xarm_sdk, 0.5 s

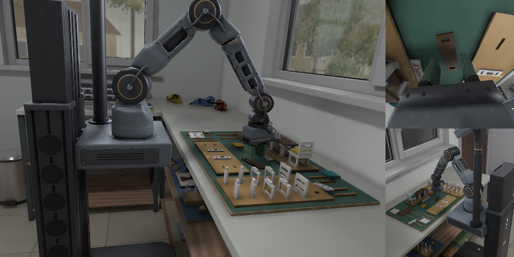R 483 -73 49, 0 0 -100, -95 -30 0, 45. Base. Camera 49 -905 372, 23 94 -26, 97 -22 6
arm.set_servo_cartesian([482.8, -72.8, 49.0, -179.8, 0.0, -72.5])
arm.set_gripper_position(410)
base.move(0.0, 0.0, 0.0)

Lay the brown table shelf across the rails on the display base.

arm.set_servo_cartesian([482.9, -72.7, 33.2, -179.8, 0.1, -72.5])
base.move(0.2, 0.0, 0.0)
